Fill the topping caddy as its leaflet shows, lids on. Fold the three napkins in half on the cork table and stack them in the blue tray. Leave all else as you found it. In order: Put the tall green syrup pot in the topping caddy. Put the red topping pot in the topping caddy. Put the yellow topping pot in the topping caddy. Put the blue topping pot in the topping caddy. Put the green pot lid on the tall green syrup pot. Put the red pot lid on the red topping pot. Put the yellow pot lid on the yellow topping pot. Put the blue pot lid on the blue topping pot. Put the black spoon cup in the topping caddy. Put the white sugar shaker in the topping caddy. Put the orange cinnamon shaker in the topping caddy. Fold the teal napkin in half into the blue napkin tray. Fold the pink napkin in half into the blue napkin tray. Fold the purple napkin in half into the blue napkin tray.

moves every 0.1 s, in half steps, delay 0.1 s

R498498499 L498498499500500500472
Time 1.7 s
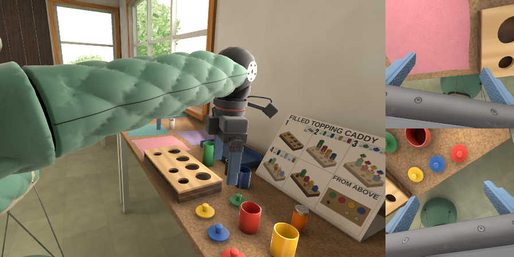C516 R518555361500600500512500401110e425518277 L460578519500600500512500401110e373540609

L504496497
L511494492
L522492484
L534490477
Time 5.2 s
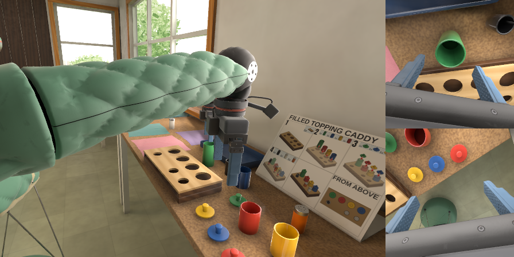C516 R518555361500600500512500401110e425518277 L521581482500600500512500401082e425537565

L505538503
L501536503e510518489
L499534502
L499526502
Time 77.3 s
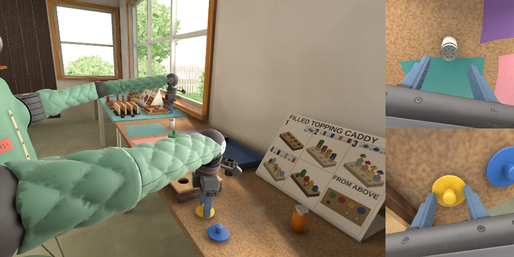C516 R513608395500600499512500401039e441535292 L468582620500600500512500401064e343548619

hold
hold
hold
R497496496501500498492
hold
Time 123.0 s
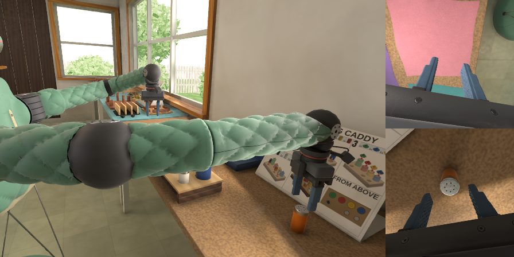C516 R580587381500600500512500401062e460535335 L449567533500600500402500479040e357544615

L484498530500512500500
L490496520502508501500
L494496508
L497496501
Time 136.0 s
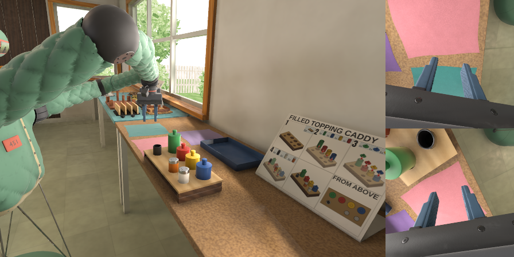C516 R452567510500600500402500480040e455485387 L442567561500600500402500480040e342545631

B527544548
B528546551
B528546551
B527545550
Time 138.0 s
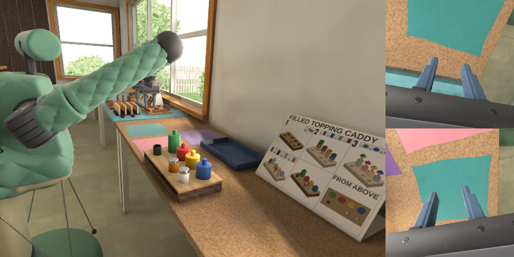C516 R437568586500600500411500454044e474485468 L414568632500600500411500455040e300545672

R497532497 L503532497
R497542494500504500500 L504544496500504500500
R497554494 L503554494500504500500
R499564496500504500500e510530523 L506560495501504499500
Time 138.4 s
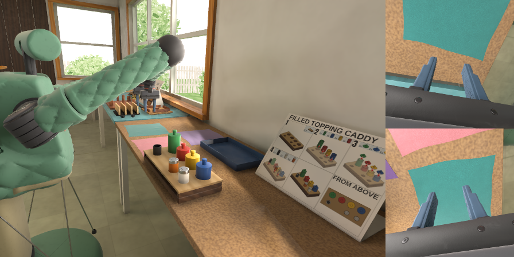C516 R437578585500600500410500456044e475489470 L415578632499600500410499457044e299548672

R499564496500506500500 L507562496501506499500
R496562496501506499500 L506562497500506500500
R496560496 L504560496500504500500
R499554496500502500500 L503552494e503514500
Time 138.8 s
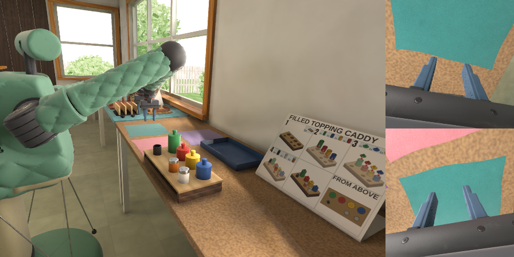C516 R437593585501600500408500460044e477494473 L416593631500600500408499460044e299553672

R499546496500502500500 L502544496500502500500e506510500
R497540497 L500540497e501512501
R499540499 L500540497
R500538497 L499538496
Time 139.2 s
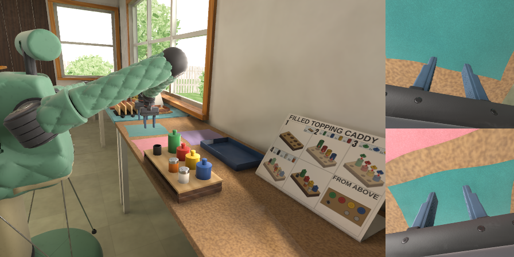C516 R436603585500600499408500461044e478499476 L417603631499600500408499461044e298555672

R500528497 L499528496
R499518499 L500518497
R499510499 L499508499
hold
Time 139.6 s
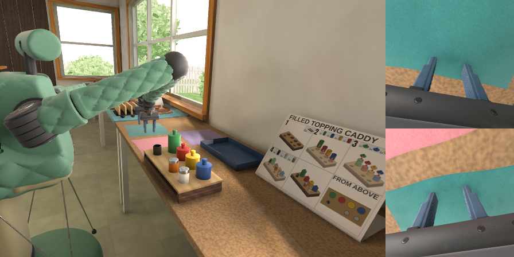C516 R437609585500600499408500461044e479502477 L417609631499600500408499461044e298556672

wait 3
L500496497
L502496496
hold
hold
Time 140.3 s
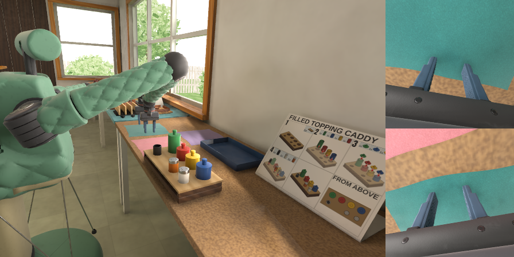C516 R437609585501600500408500461044e479502478 L417608631499600500408499461044e299556672

hold
R497500497e498506510 L499500499
R497504497 L499504499
R499506499 L499508499
R499506499 L500508497
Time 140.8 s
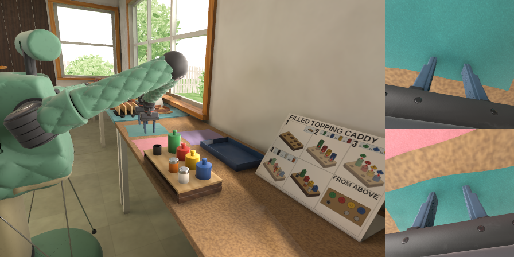C516 R436610585501600500408500461044e479502478 L417609631499600500408499461044e298557672

R499506499 L500506497
R499506499 L499504499
L499502499
hold
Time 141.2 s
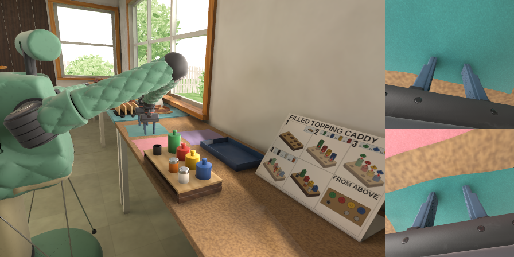C516 R436611585501600500408500461044e479502479 L417611631500600500408500461044e298557672

hold
R500500497500500500494 L499500499500500500494
hold
hold
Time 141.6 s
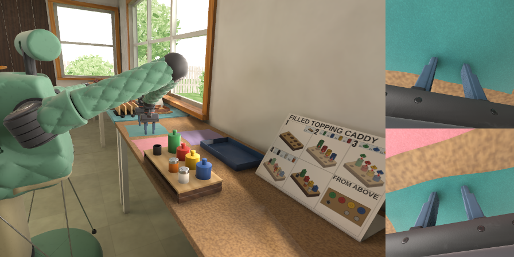C516 R436611585500600499408500461039e479503479 L417611631500600500408500461038e298557672

hold
R499500499501500499494 L499500499500500500494
hold
hold
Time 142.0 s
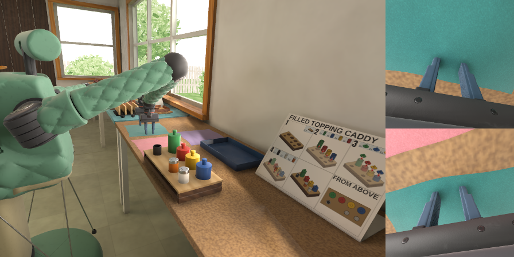C516 R436611585501600500408500461033e479502479 L417611631500600500408500461033e298557672

hold
R500500497500500500495 L497500497501500501495
hold
L499500499500500500500
hold
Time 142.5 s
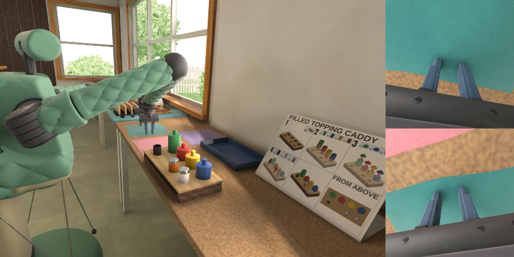C516 R436611585500600499408500461029e479503479 L417611631500600500408500461028e298557672

R500500497500500500494 L499500499500500500495
hold
hold
hold
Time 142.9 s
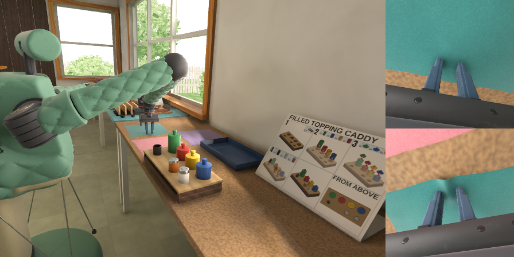C516 R436611585500600499408500461023e479503479 L417611631500600500408500461024e298557672

R500500497501500499495 L499500499500500500494
hold
hold
hold
R500500497500500500494 L500500497500500500495
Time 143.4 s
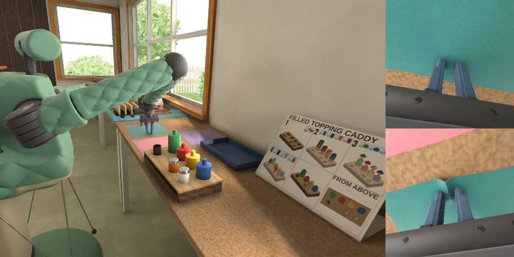C516 R436611585501600500408501461019e479502478 L417611631500600500408500461018e298557672

hold
hold
hold
R499500499500500500495 L497500497501500501495
hold
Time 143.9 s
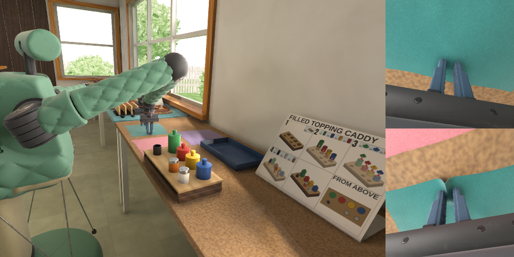C516 R436611585500600500408500461008e479503478 L417611631500600500408500461008e298557672

L499500499500500500500
hold
R499500496500502500495 L500500497500500500495
hold
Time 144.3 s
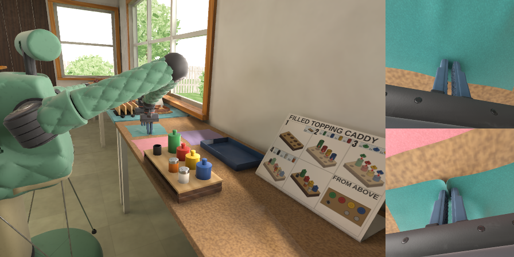C516 R436611585500600500408500461002e479503478 L417611631500600500408500461000e298557672

R499500496500500500500
hold
hold
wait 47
L499494499
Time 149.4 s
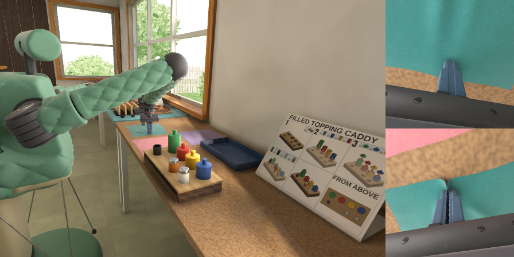C516 R436611585500600500408501461002e479502478 L417611631500600500408500461000e298557672

L499488499500500500540
L499486499500500500540
L499486496500500500540
L499488496500500500525
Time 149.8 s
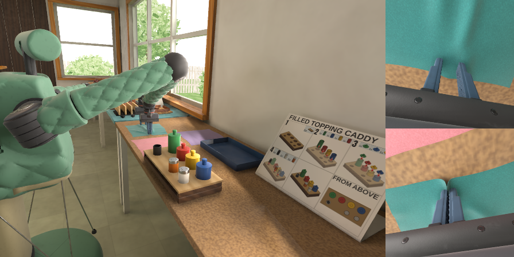C516 R436611585500600500408500461002e479502478 L417609631500600500408500461044e298557672

L500492497
hold
L499500499
L499504499
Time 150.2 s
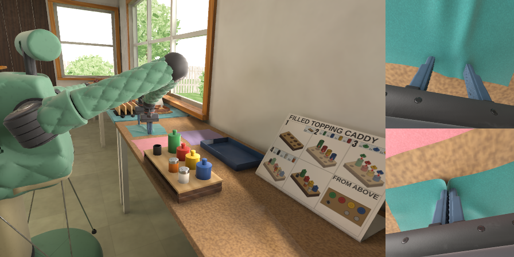C516 R436611585500600500408500461002e479502478 L417609631500600500408499461050e298557672

L500506497
L500506497
L500506497
L499504499
